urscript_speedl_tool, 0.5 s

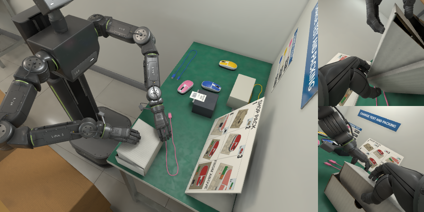R -125 776 446, 44 89 16, 90 -41 -17, 42, tips 13 12 104, 18 65 105, 3 68 105, -11 66 102, -23 64 92. L 9 821 475, 24 91 -34, -10 37 92, 44, tips 13 -11 104, 18 -68 105, 3 -67 105, -10 -68 102, -23 -70 92. Base. Camera 1676, -1 78 62, 100 1 0

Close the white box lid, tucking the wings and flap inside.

speedl(in_tool([0.019, -0.019, -0.025, 0.19, -0.04, 0.03]), a=5) # right
rq_move(132) # right
set_thumb([-0.001, -0.009, 0.002]) # right
set_index([0.000, 0.002, 0.001]) # right
set_middle([0.000, 0.001, 0.002]) # right
set_ring([0.000, 0.000, 0.000]) # right
set_little([0.000, 0.000, 0.000]) # right
speedl(in_tool([0.000, 0.000, 0.000, 0.00, 0.00, 0.00]), a=5) # left
rq_move(117) # left
set_thumb([0.000, 0.000, 0.000]) # left
set_index([0.000, 0.000, 0.000]) # left
set_middle([0.000, 0.000, 0.000]) # left
set_ring([0.000, 0.000, 0.000]) # left
set_little([0.000, 0.000, 0.000]) # left
set_base([0.000, 0.000, 0.000])
